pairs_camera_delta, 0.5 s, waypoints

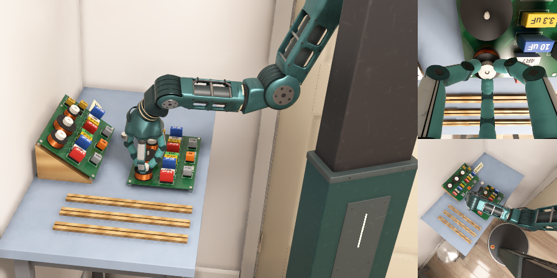R -166 64 1599, -7 85 52, 82 34 -45, 20, tips 0 -19 153, 16 9 153, -16 9 153. Base. Camera 949, 7 -85 -52

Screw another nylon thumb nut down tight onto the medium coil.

position x=+0 y=+1 z=+1 rotation rx=-3.9 ry=+49.8 rz=+30.5 grip=-17 thumb thumb_x=+0 thumb_y=+18 thumb_z=-11 index index_x=-25 index_y=-15 index_z=-17 middle middle_x=+25 middle_y=-14 middle_z=-17
